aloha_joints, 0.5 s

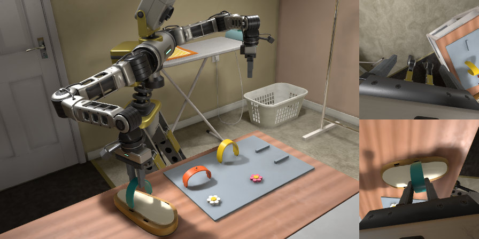R joints 104 129 -101 107 -99 92 -85, 143 -589 117, 0 -1 -100, -90 45 0, 29. L joints 101 29 -88 93 -80 97 -115, 456 99 247, 0 0 -100, 0 -100 0, 110. Torso joints 411. Base. Camera 501 -1389 733, -23 87 -43, 97 22 -7
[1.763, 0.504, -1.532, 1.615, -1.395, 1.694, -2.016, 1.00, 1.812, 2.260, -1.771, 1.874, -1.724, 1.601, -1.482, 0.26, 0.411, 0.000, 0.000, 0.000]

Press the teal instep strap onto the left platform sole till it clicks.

[1.762, 0.503, -1.532, 1.615, -1.397, 1.693, -2.015, 1.00, 1.816, 2.259, -1.801, 1.866, -1.733, 1.575, -1.486, 0.17, 0.412, 0.000, 0.000, 0.000]
